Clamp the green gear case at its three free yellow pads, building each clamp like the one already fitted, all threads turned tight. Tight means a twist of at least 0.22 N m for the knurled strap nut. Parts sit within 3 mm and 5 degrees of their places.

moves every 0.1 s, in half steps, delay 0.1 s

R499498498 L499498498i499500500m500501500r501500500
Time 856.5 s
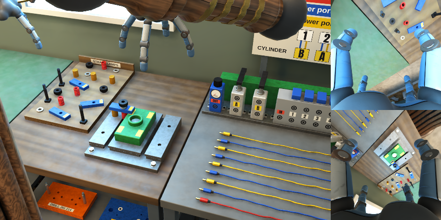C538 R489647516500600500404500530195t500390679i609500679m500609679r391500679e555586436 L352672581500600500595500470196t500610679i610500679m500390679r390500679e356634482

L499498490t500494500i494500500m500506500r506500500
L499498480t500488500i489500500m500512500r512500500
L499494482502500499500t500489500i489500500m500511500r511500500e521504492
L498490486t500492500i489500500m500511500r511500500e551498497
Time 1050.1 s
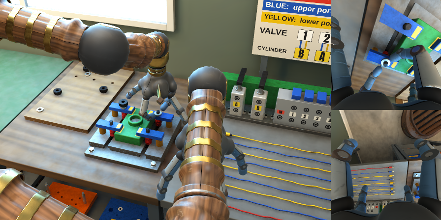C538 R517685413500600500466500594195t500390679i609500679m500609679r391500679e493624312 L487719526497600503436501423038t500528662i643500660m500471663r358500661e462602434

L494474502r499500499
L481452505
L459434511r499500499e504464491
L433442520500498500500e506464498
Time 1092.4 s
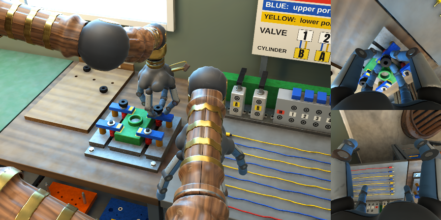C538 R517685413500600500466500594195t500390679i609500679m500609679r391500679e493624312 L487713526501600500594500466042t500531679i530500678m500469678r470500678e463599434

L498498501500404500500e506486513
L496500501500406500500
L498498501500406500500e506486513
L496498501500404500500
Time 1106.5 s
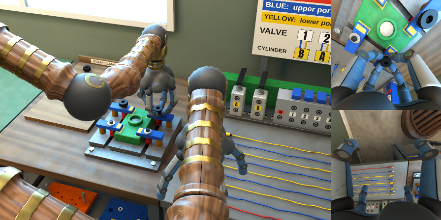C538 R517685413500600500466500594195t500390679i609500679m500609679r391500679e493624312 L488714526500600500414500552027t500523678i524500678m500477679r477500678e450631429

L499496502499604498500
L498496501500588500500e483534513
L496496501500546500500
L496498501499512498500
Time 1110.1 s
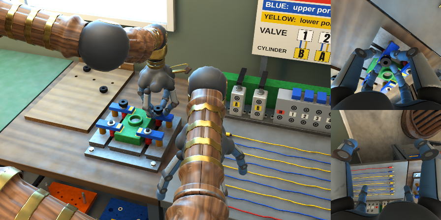C538 R517685413500600500466500594195t500390679i609500679m500609679r391500679e493624312 L487714526500600500589500455042t500531679i531500679m500469679r469500679e463600434

L498498501499404498500
L496498501500404500500e506484513
L497498503500406500500
L498498501500406500500
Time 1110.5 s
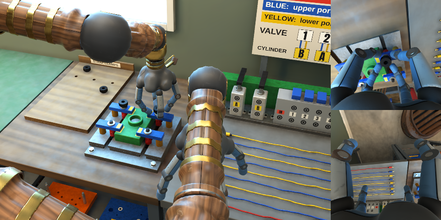C538 R517685413500600500466500594195t500390679i609500679m500609679r391500679e493624312 L487714526500600500597500526042t500531679i531500679m500469679r469500679e464595436

L496500501500404500500e506486513
L498498501500404500500
L498498501500414500500
L498500501500450500500
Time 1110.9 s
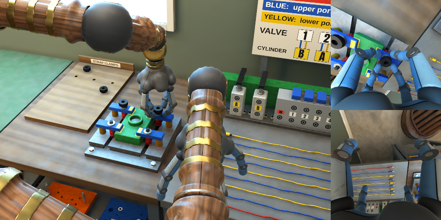C538 R517685413500600500466500594195t500390679i609500679m500609679r391500679e493624312 L488714526501600500555499583042t500531679i531500679m500469679r469500679e465591438

hold
hold
Li499500500m500501500
Lt500496500i495500500m500505500r505500500
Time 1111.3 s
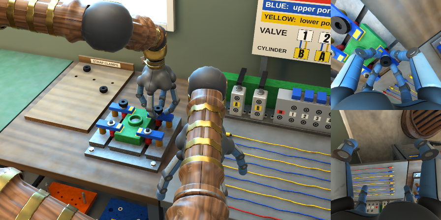C538 R517685413500600500466500594195t500390679i609500679m500609679r391500679e493624312 L488714526500600501535499594042t500531679i531500679m500469679r469500679e465591438

hold
L496498501500504500500t500496500i495500500m500505500r505500500
L496498501500508500500t500496500i495500500m500506500r505500500
L498500501500518500500t500496500i495500500m500506500r505500500e502500508
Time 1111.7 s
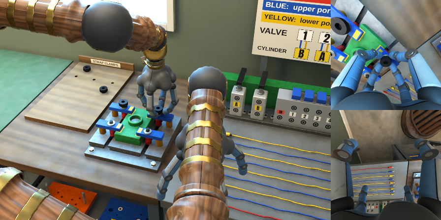C538 R517685413500600500466500594195t500390679i609500679m500609679r391500679e493624312 L488714526500600501538499593033t500527679i526500679m500474679r474500679e465591438

L498502501500536500500t500500499i498500499m500502499r501500499
L496502501500562500500t500493496i488501493m500512493r511499494
L496502501500584500500t500486492i477501486m501522486r521499487
L499500502500592500500t500481489i471501482m501528482r528499483e496520499
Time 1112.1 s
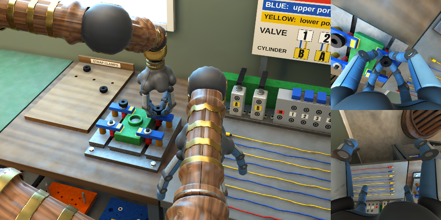C538 R517685413500600500466500594195t500390679i609500679m500609679r391500679e493624312 L487714526500600501568500574029t500525678i524499678m499477679r476501678e465592437

L499498502500594500500t500482490i472501484m501527484
L496498501500594500500i473502484e499516502
L498498501499594498500m502526484
L498496501500594500500
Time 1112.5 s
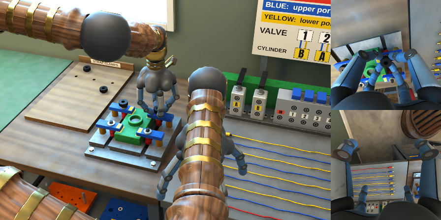C538 R517685413500600500466500594195t500390679i609500679m500609679r391500679e493624312 L487714526500600500599500511027t500524677i523499678m499478678r477501678e464596436

L498496501500594500500e496522499
L498498501500594500500
L498498501500594500500
L496498501500594500500e493526498
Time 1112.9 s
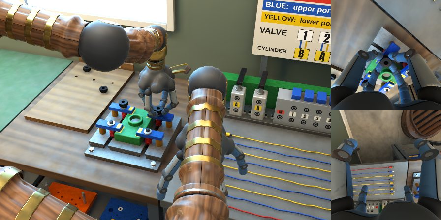C538 R517685413500600500466500594195t500390679i609500679m500609679r391500679e493624312 L488714526500600501582500443027t500524677i523499678m499478678r477501678e463600434

L496498501500596500500
L499498502500598500500e494524502
L498496501498598501500
L496496501498598501500
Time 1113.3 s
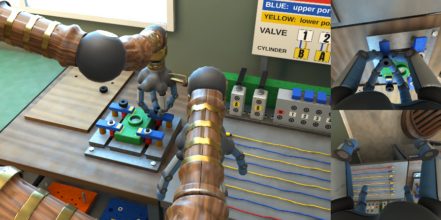C538 R517685413500600500466500594195t500390679i609500679m500609679r391500679e493623312 L488714526500600501523501403027t500524677i523499678m499478678r477501678e461606432

L496496501499598498500e491528498
L496496501499598498500i473503484m503526484r526498484
L498496501500598500500e489532499
L498496501500600500500
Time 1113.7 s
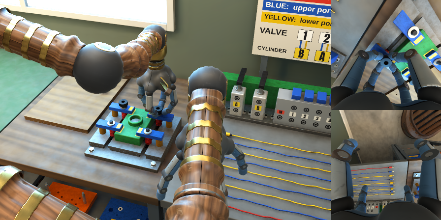C538 R517685413500600500466500594195t500390679i609500679m500609679r391500679e493623312 L488714526500600500451500413027t500524677i523500678m500478678r477501678e458612430

L498496501500600500500e490530503
L496496501500598500500
L496496501500598500500
L496496501500598500500e485538504
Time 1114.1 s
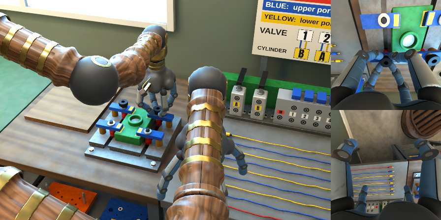C538 R517685413500600500466500594195t500390679i609500679m500609679r391500679e493624312 L488714526500600500405500470027t500524677i524500678m500478678r477501678e455619429

L496496501500598500500
L496496501500598500500e485536506
L496496501500600500500
L496496501499602498500e482540509
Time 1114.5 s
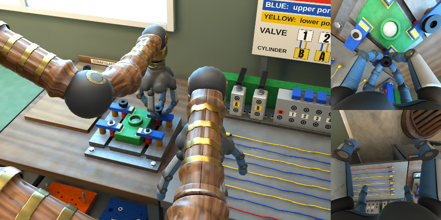C538 R517685413500600500466500594195t500390679i609500679m500609679r391500679e493624312 L488714526500600500410500543027t500524677i524500678m500478678r477500678e451628429

L496496501499602498500
L497496503500602500500e478542512
L496496501500588500500
L496496501499548498500
